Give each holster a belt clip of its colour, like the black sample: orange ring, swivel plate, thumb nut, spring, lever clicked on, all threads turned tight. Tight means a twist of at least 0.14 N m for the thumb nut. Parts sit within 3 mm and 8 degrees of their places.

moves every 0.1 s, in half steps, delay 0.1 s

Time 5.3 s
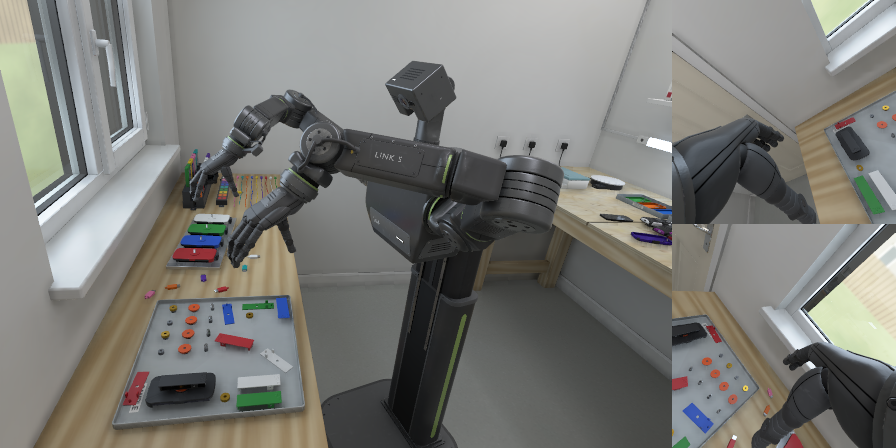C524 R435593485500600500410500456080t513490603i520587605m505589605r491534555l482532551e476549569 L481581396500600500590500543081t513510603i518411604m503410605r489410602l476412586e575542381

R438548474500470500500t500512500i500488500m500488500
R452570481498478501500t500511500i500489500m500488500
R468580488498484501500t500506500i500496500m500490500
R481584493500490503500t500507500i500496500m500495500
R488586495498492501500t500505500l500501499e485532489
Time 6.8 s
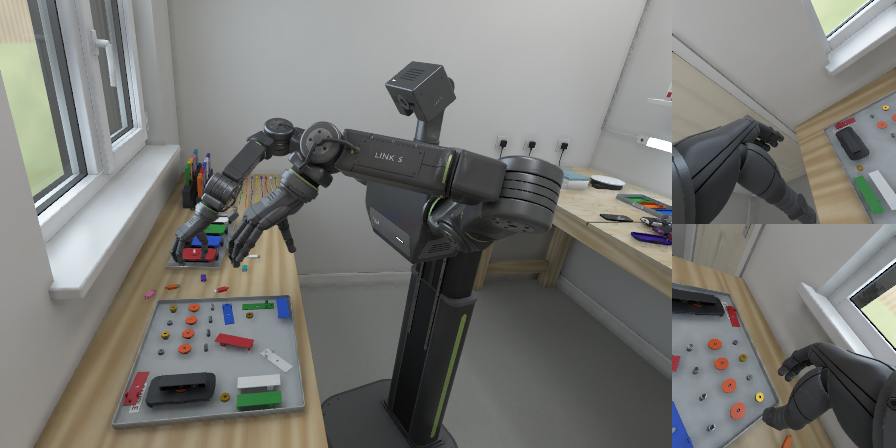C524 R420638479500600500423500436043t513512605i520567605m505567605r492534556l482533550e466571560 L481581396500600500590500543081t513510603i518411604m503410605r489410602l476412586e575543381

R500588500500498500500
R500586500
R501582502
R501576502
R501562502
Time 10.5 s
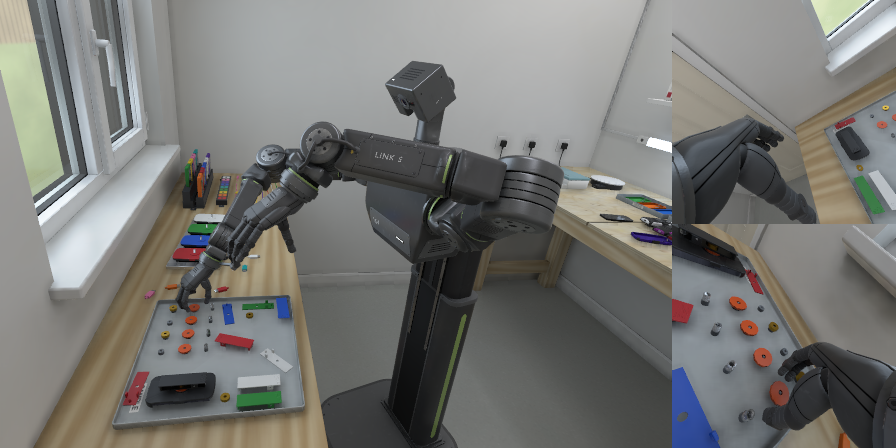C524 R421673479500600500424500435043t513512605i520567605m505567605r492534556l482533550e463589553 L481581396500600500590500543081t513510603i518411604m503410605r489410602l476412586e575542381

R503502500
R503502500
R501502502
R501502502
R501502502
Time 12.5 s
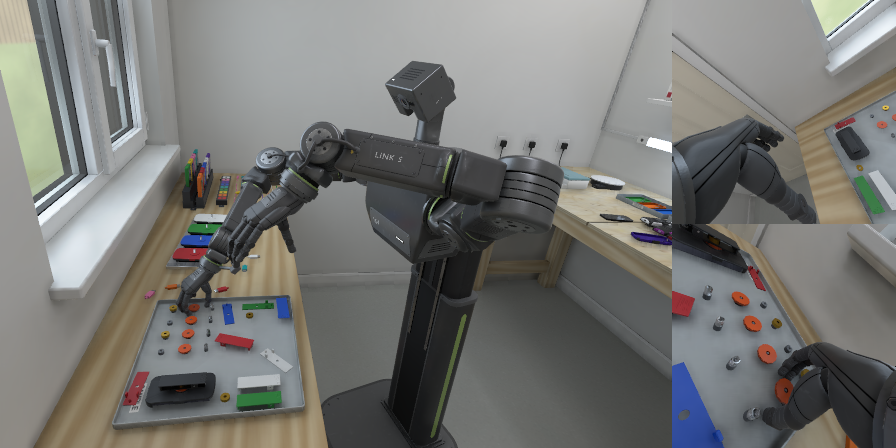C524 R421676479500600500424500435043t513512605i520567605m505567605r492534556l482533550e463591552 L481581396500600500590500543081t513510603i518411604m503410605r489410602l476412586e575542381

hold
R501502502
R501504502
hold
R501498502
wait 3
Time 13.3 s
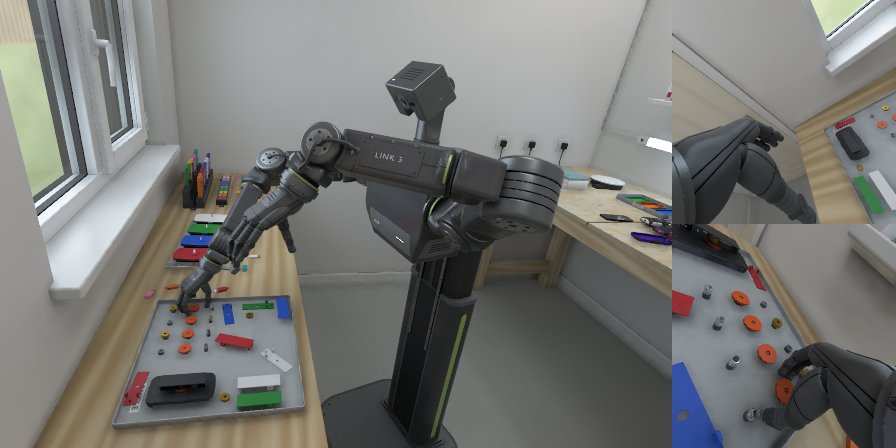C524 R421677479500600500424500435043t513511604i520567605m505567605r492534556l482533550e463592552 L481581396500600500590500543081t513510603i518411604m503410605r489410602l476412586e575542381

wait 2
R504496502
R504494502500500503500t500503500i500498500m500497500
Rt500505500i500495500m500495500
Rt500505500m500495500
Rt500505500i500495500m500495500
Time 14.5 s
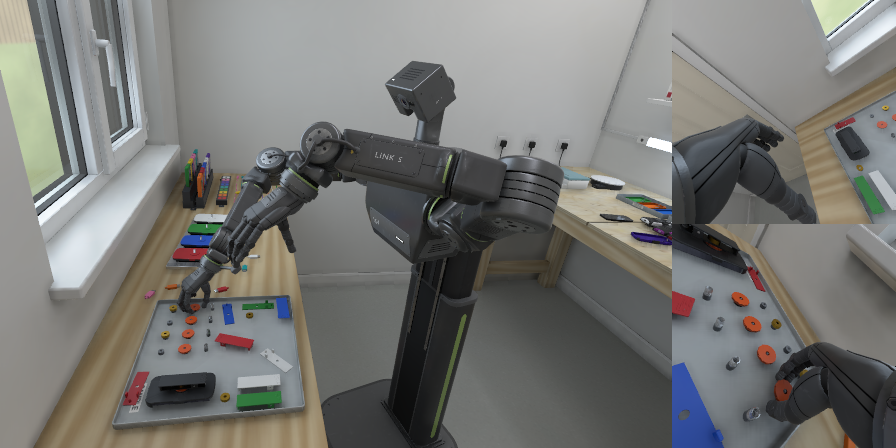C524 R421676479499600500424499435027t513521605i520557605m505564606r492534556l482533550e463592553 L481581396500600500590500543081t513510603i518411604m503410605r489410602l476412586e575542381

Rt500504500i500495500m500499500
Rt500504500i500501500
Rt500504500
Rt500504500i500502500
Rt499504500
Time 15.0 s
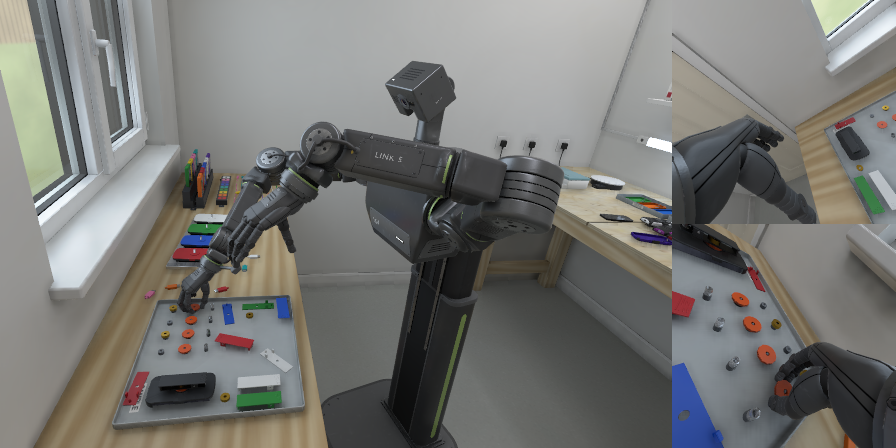C524 R421676479499600500424499435021t513526605i520556605m505564606r492534556l482533550e463592553 L481581396500600500590500543081t513510603i518411604m503410605r489410602l476412586e575542381

Rt499501500i500499500m500498500
Rt500505498i500497499m500495499r500500499l500500499
Rt500504498m500496499r500500497l500500498
R501494502t500505498i500497499m500495498
R501488502t500506499i500497500r500500498l501500498
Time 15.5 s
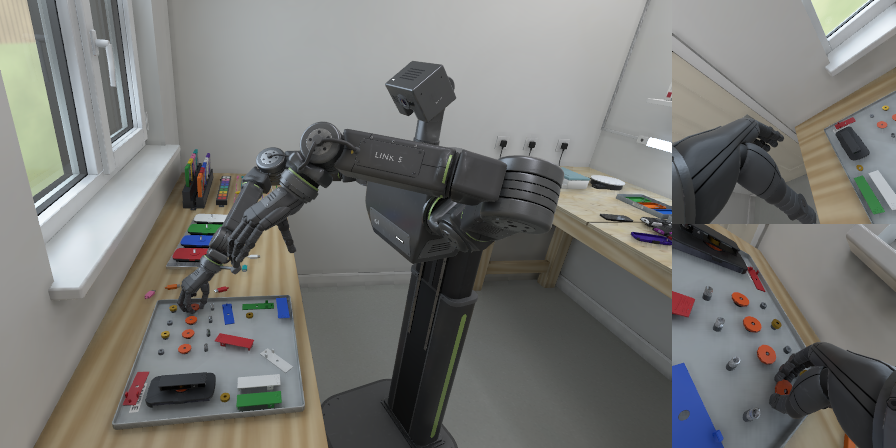C524 R421676479499600500424499435018t513528604i520555605m506563606r492534554l482533549e463592553 L481581396500600500590500543081t513510603i518411604m503410605r489410602l476412586e575542381

R503474503t501507498m500494499r500500498l501500498
R503462503t501508498i499497500r500500498
R503442500r500500498l500500498
R503428500t500505498i499498499r500500498l500500498
R503420500t500504499i500497499m500498499r500500498
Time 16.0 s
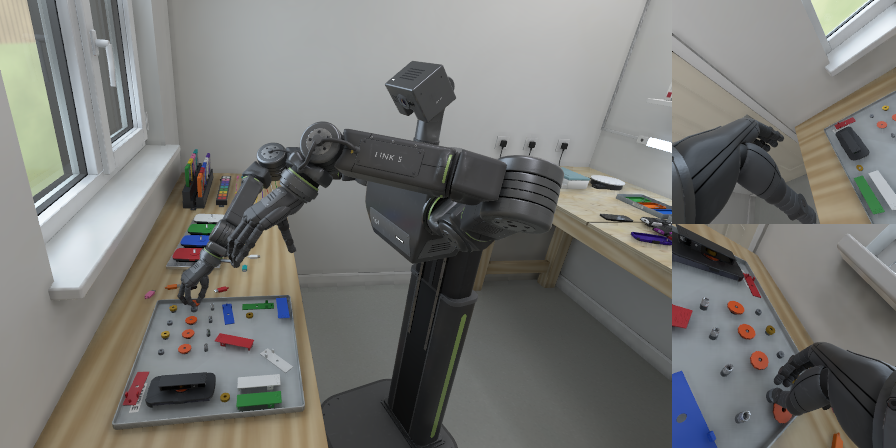C524 R421669479499600500424499435006t514536602i519551605m506557604r492534551l482533546e463588554 L481581396500600500590500543081t513510603i518411604m503410605r489410602l476412586e575542381

R503426500t499494503i501500501m500499501r500500505l500500504
R503450500t499496503i501499501m500497501l500500505
R501474502t499498502i500498501m500497501
Rt500504500i500495500m500495500
Ri500495500m500495500
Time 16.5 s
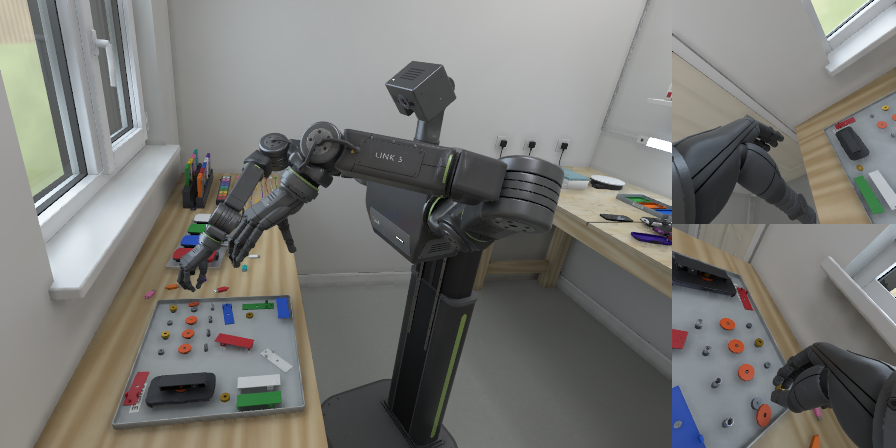C524 R421658479499600500424499435005t513533605i520549605m506554605r492534555l482533550e464581557 L482581396500600500590500543081t513510603i518411604m503410605r489410602l476412586e575542381

Rt500503500i500495500m500495500
Rt499499501i500500501m500496499
Rt499487503i502514503m499490491
Rt499470502i497531502m499485476
Rt501464499i495537498m499489469
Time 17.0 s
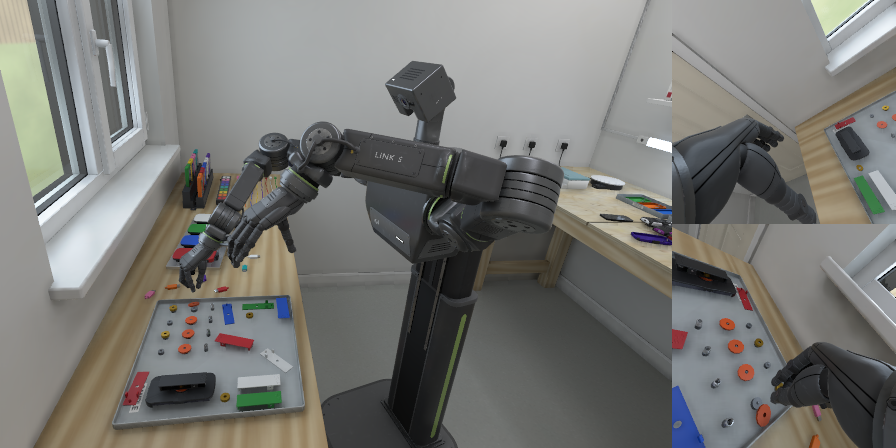C524 R421658479499600500424499435007t512528607i521554608m505542599r492534555l482533550e464581557 L481581396500600500590500543081t513510603i518411604m503410605r489410602l476412586e575542381

Rt501467496i493527496m501497471
Ri495516496
hold
Ri498503499m500501497
Rm500501497
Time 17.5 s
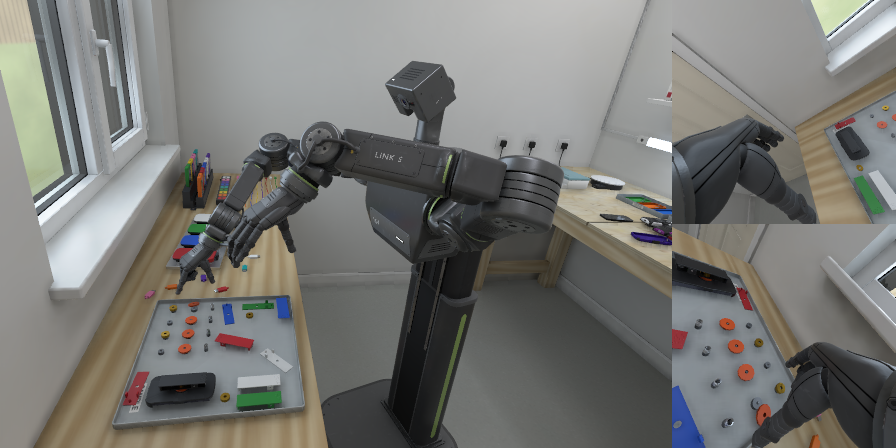C524 R421658479499600500424499435059t513490604i513588604m505536564r492534555l482533550e464581557 L481581396500600500590500543081t513510603i518411604m503410605r489410602l476412586e575542381

R501498502t500501501i500498501m500501498
R498498510500512500500t500507501i500492501
R493498519500524500500t500510498i500489496
R488516529499534498500t500511494i500488491
R486536530500536500500i500489487
R488554526500530500500i500491491
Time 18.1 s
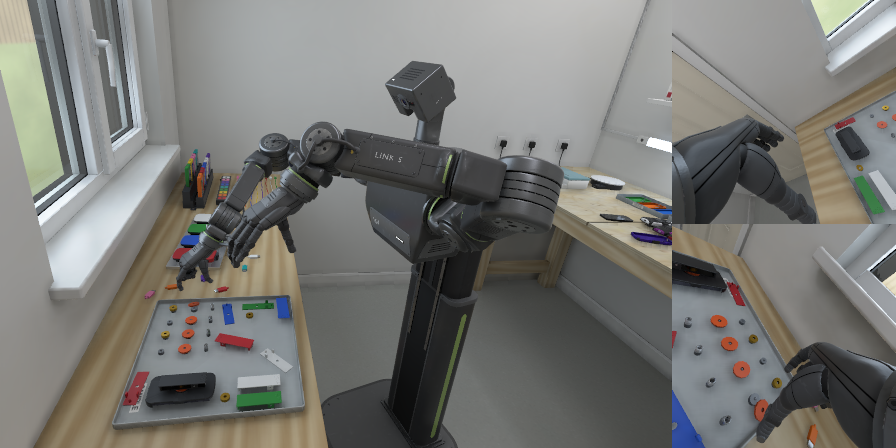C524 R420658481500600500418500443043t512500602i513575601m505537562r492534555l482533550e464582558 L481581396500600500590500543081t513510603i518411604m503410605r489410602l476412586e575542381

R493560516500522500500i500497495
R498554510t499497489i500498498
R501542504t499501488i500499500
R501526502t500504493i500499500
Rt500502501i501496500m500500499l500500499
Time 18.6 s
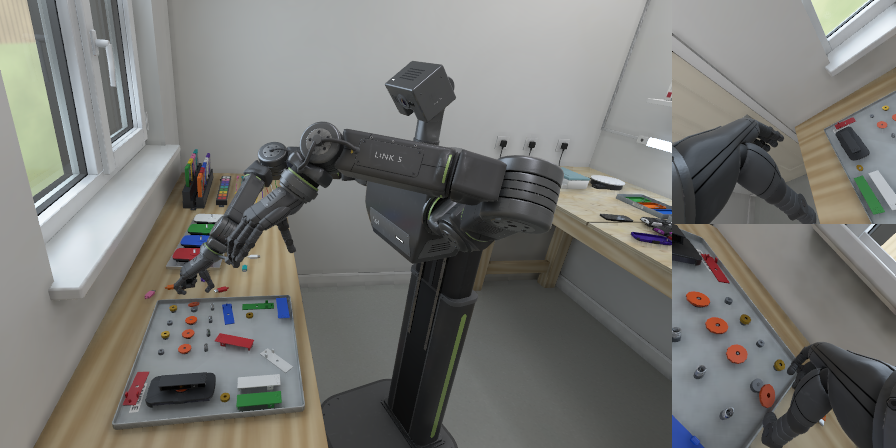C524 R418669484500600500410500456033t513506595i513567591m505537562r492534555l482533550e464589557 L481581396500600500590500543081t513510603i518411604m503410605r489410602l476412586e575542381

Rt500499500i500499500m499500500l500499500
Rt500504497i500501500m500500501l500499500
Rt500502498i500499500m501500500l501500500
Rt500499499i500501500m501500500l500501500
Rt500502499
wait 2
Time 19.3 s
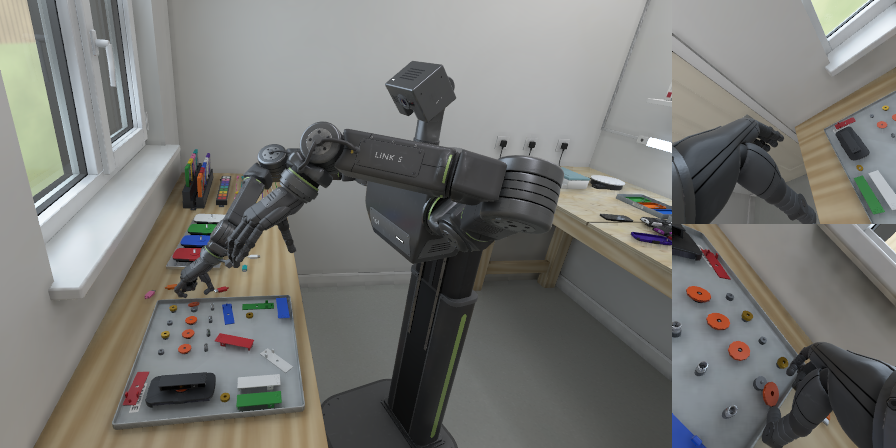C524 R418671484500600500410500456029t513510592i513566591m506537562r492534555l482533550e464590556 L481581396500600500590500543081t513510603i518411604m503410605r489410602l476412586e575542381

Rt500501499
hold
R503500500
R503504500
R503508500
R503512500
R504514499
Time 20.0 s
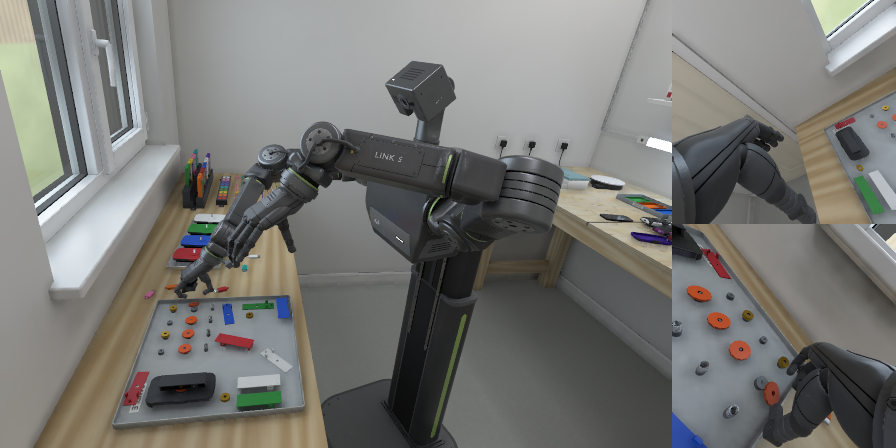C524 R418672484500600500410500456026t513513590i513566591m506537562r492534555l482533550e464590556 L481581396500600500590500543081t513510603i518411604m503410605r489410602l476412586e575542381

R503514500
R502512499
R500512500
R503514500
R503514500
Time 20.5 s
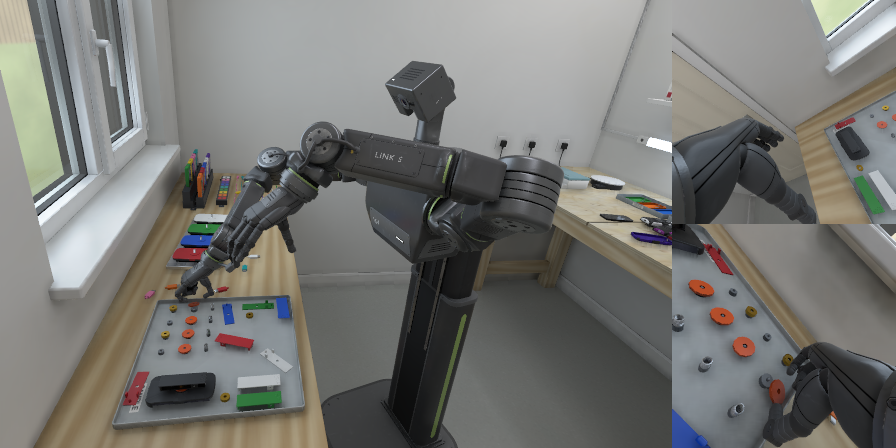C524 R418675484500600500410500456026t513513590i513566591m506537562r492534555l482533550e464592555 L481581396500600500590500543081t513510603i518411604m503410605r489410602l476412586e575542381

R503514500
R501514502
R501514502
R501514502
R501512502
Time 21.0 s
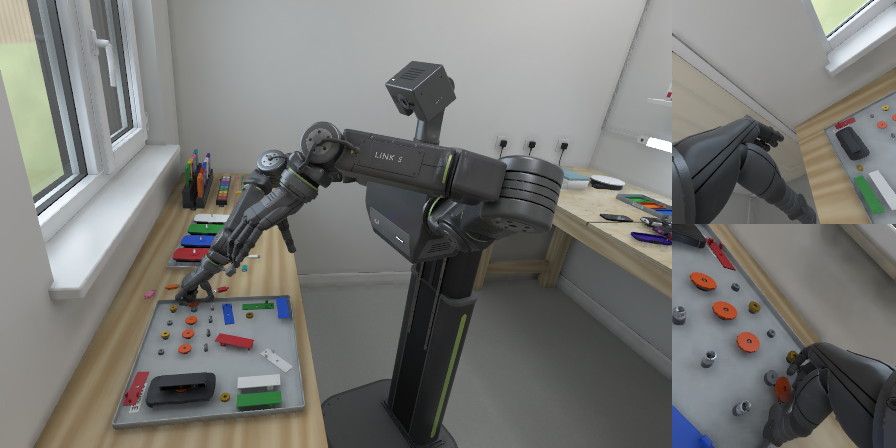C524 R418678484500600500410500456026t513513590i513566591m506537562r492534555l482533550e464594554 L481581396500600500590500543081t513510603i518411604m503410605r489410602l476412586e575542381

R503508500
R503506500
hold
hold
hold
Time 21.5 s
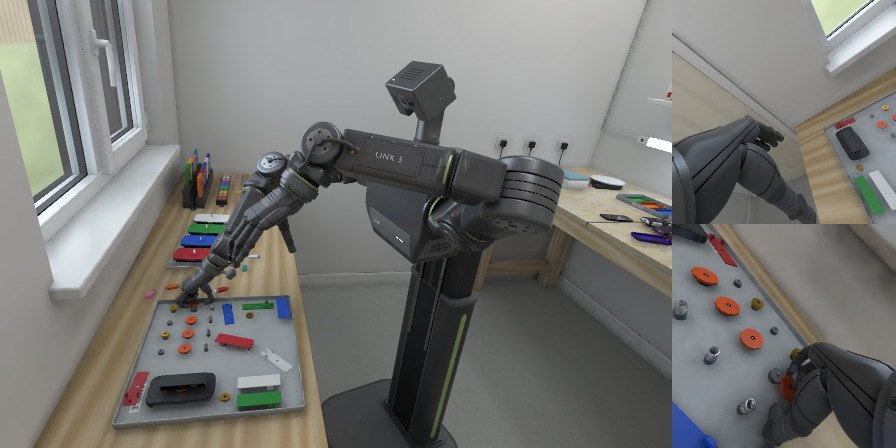C524 R418680484500600500410500456026t514513590i513566591m506537562r492534555l482533550e464595553 L482581396500600500590500543081t513510603i518411604m503410605r489410602l476412586e575542381

R501498504500502500500
Rt499502500i500497500
Rt499504500i500495500
R501498502t499504500
Ri501495500
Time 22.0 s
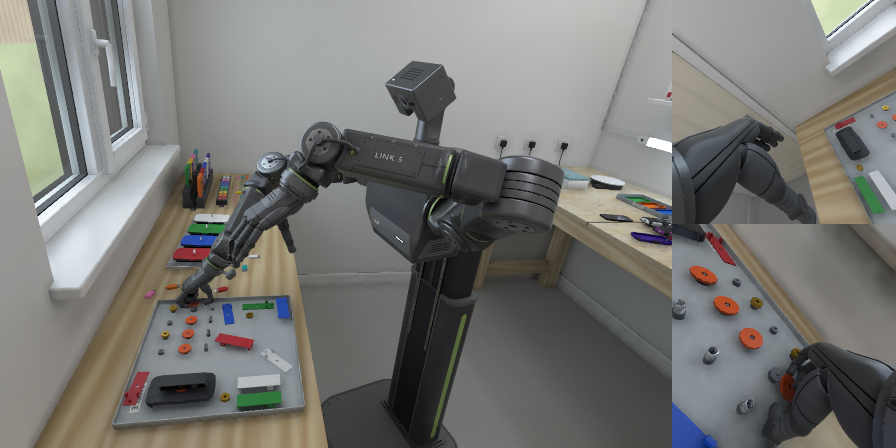C524 R418680484500600500410500457023t514514590i513563591m506537562r492534555l482533550e464595553 L482581396500600500590500543081t513510603i518411604m503410605r489410602l476412586e575542381

Ri501495500
Rt500502500i501495500
Rt500503500i500495500
Rt500504500i500495500
Rt499500500i500499500
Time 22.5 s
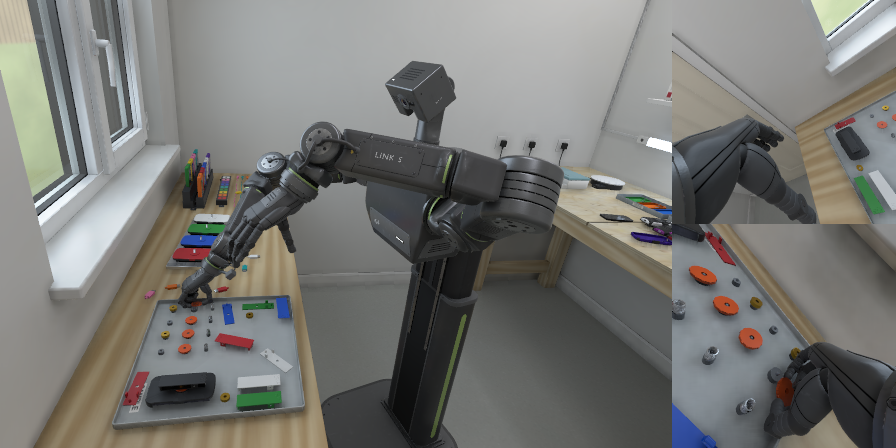C524 R418680484500600500410500457016t514518591i515556591m506537562r492534555l482533550e464595553 L481581396500600500590500543081t513510603i518411604m503410605r489410602l476412586e575542381

Rt500502499i501498499m500500498r500500498l500500499
Rm500500497l500500498
R501496502t500504499i500496499r500500497
R501494502m500500497l501500498
R501488502r500500498l501500498
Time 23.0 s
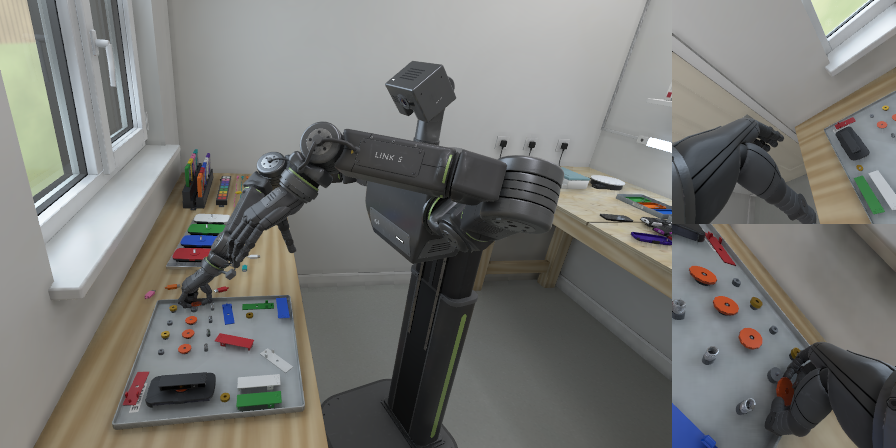C524 R418680484500600500410500457014t514520590i515556592m506537560r492534553l482533548e464595553 L481581396500600500590500543081t513510603i518411604m503410605r489410602l476412586e575542381

R501482502m500500497
R503472500i501495498r500501498l500500498
R501462502i501495498l500501499
R501452502t500502500
R501446502m500500501e497466505
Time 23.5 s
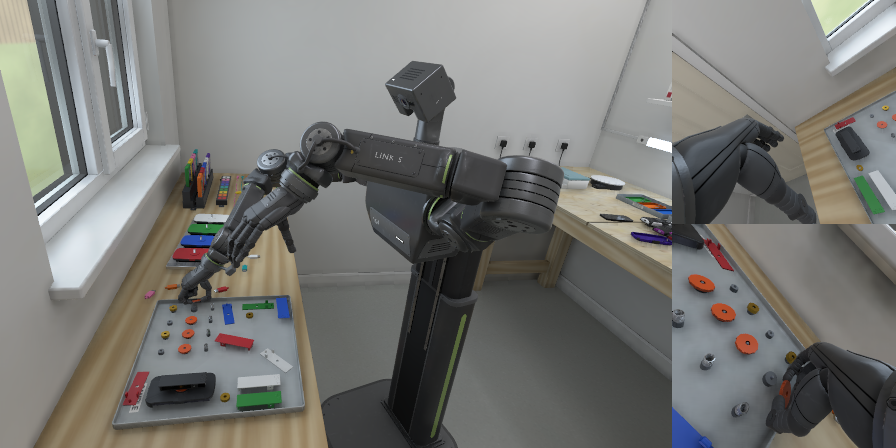C524 R418676484500600500410500457011t514521590i515553591m506537556r492534550l482534546e464593554 L481581396500600500590500543081t513510603i518411604m503410605r489410602l476412586e575542381

R503458500i500497499r499500500
hold
hold
hold
hold
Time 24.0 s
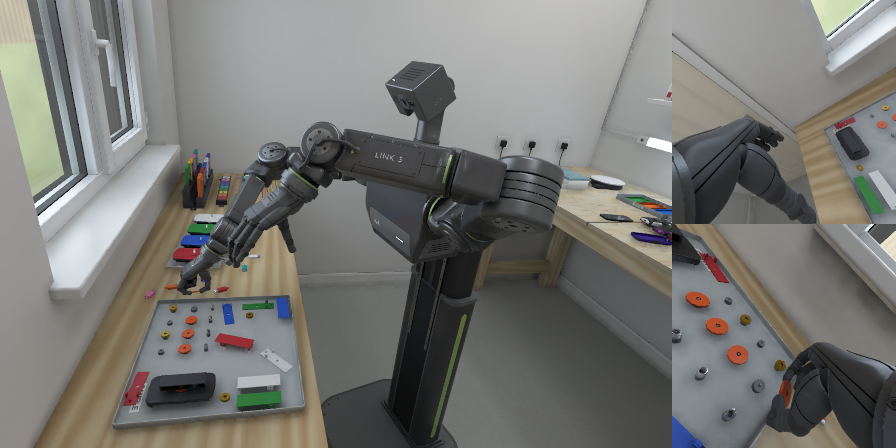C524 R418669484500600500410500457010t514522591i515553591m506537557r491534550l482534546e464588556 L481581396500600500590500543081t513510603i518411604m503410605r489410602l476412586e575543381

R508482494500498500500
R518466482500496500500
R545450448500492500500
R571446413500488500500
R591456385500484500500
R602468373500482500500
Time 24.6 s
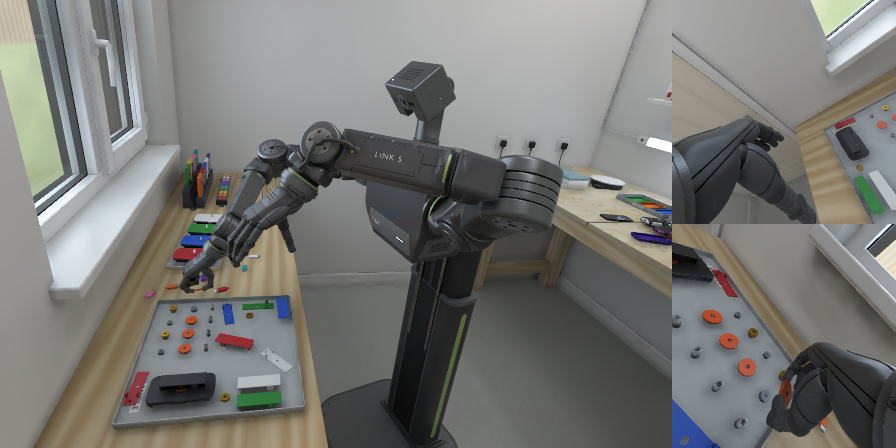C524 R424663477500600500411500454010t514522591i515553591m506537557r491534550l482534546e463585554 L481581396500600500590500543081t513510603i518411604m503410605r489410602l476412586e575542381

R607484369500482500500e496494393
R608494368500482500500e502502385 Le494502500
R607504369500482500500
R605514371500482500500
R597528380500482500500t500502498m500500499
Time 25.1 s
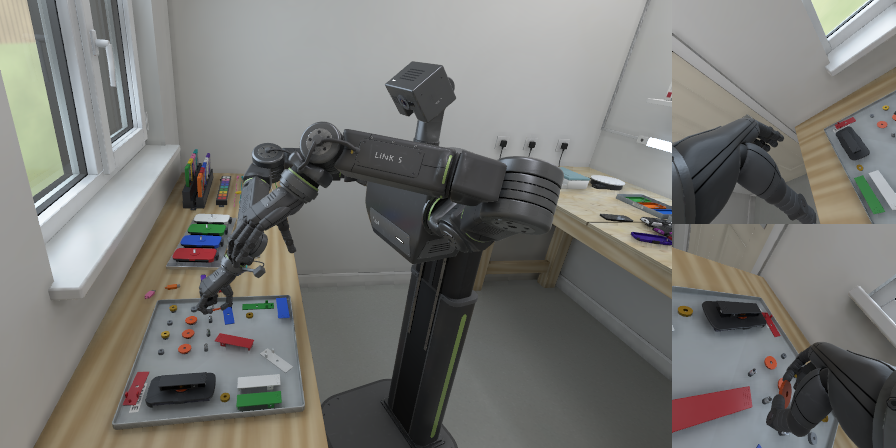C524 R444659450500600501418500443010t514522591i515553591m506537557r491534550l482534546e462584533 L481581396500600500590500543081t513510603i518411604m503410605r489410602l476412586e575543381

R588540393500484500500
R563544425t500501499
R539540456497494500500
R517526483t500502499i501496499
Rt500501499i501497499
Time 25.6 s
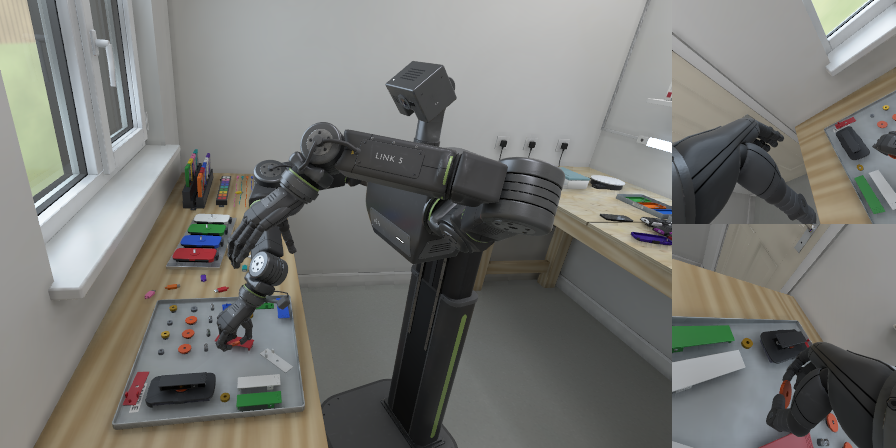C524 R460666430500600501424501435010t514522590i515553591m506537556r491534550l482534546e467591514 L482581396500600500590500543081t513510603i518411604m503410605r489410602l476412586e575543381

hold
R503500503i500497499
Rm500500501
hold
hold
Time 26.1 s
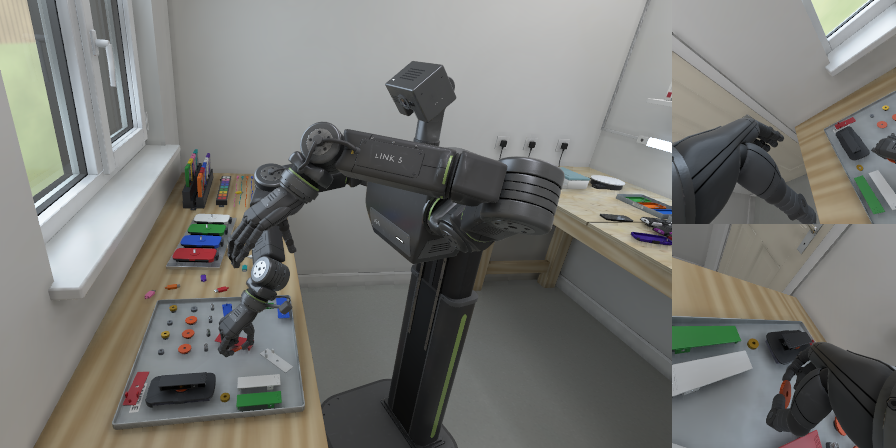C524 R461668429500600500424500435010t515522590i515554592m506537556r491534550l482534546e468593513 L482581396500600500590500543081t513510603i518411604m503410605r489410602l476412586e575543381

hold
R500498506
hold
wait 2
R501500502
R501504502
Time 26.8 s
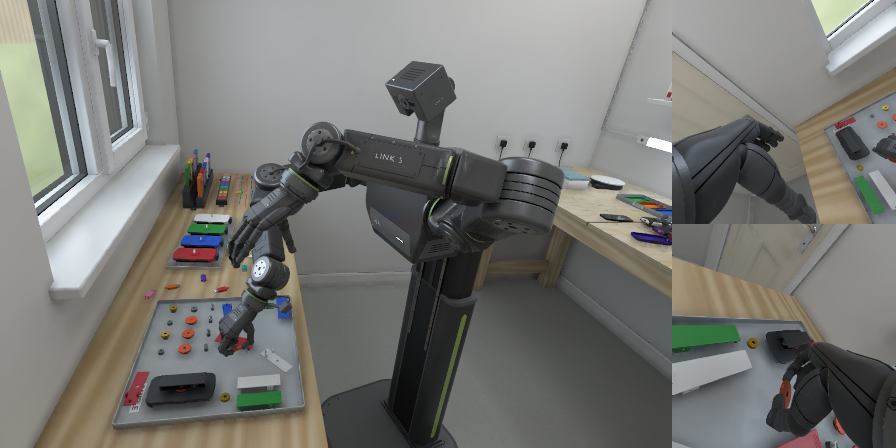C524 R460668429500600500424500435010t515523590i515554592m506537557r491534550l482534546e468593513 L482581396500600500590500543081t513510603i518411604m503410605r489410602l476412586e575543381

R501508502
R501512502
R501514502
R501514502
R500514503
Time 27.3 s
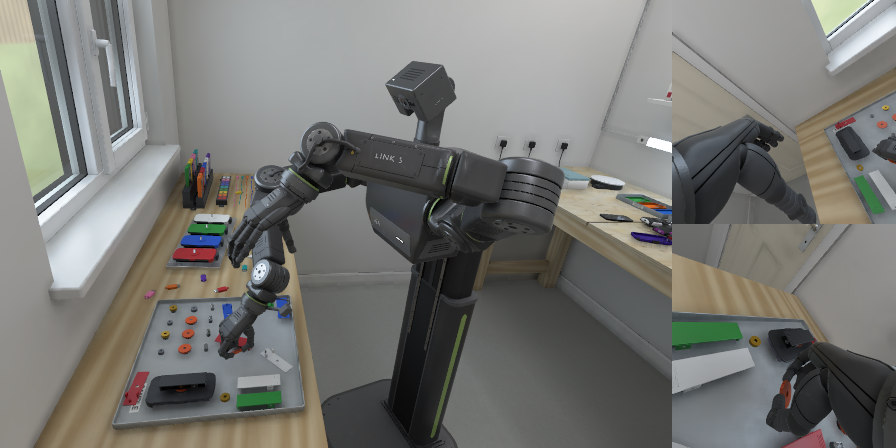C524 R460670429500600500424500435010t515523590i515554592m506537557r491534550l482534546e468594513 L482581396500600500590500543081t513510603i518411604m503410605r489410602l476412586e575543381

R500512503
R503514503
R503514503t499500500i501496498r500500501
R501514502
R500512503
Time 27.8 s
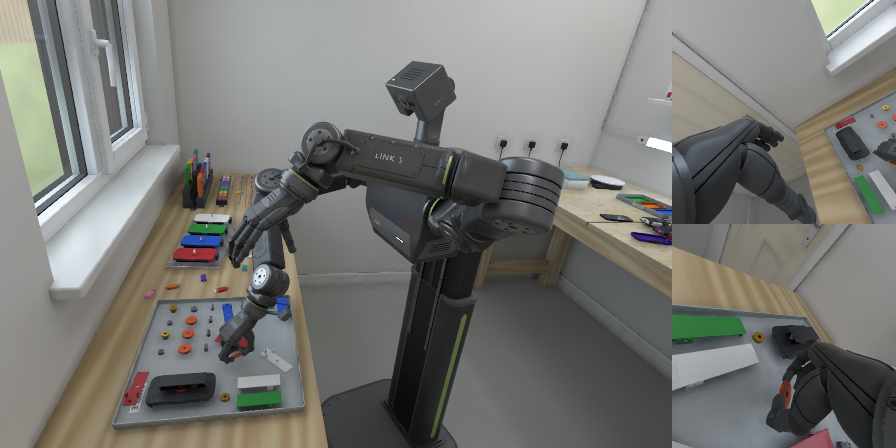C524 R461674429500600500424500435010t514522590i515553591m506537557r491534551l482534546e469596512 L482581396500600500590500543081t513510603i518411604m503410605r489410602l476412586e575543381

R500512503
R500514503
R501514502
R501514502
R503514503
